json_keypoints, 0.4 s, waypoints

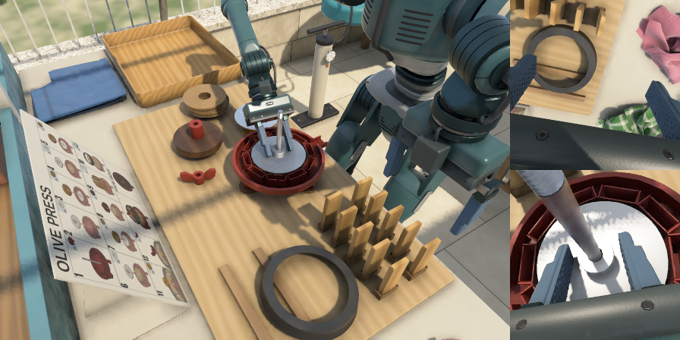R 395 -9 101, 13 74 -66, 98 -18 0, 46. L 403 356 305, 0 0 -100, 0 100 0, 110. Base. Camera 768 524 694, -35 -61 -71, -86 51 -1
{"right": {"points": [379.3, -97.7, 181.2, 362.3, -3.5, 101.5, 427.7, -15.2, 101.4]}, "left": {"points": [402.8, 356.0, 424.7, 402.9, 421.0, 304.7, 402.8, 291.0, 304.7]}, "base": [0.0, 0.0, 0.000]}

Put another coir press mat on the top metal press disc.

{"right": {"points": [378.1, -104.3, 189.2, 360.9, -10.1, 109.5, 426.6, -21.8, 109.4]}, "left": {"points": [402.7, 356.0, 424.8, 402.8, 421.0, 304.8, 402.8, 291.0, 304.8]}, "base": [-0.2, -0.1, 0.000]}
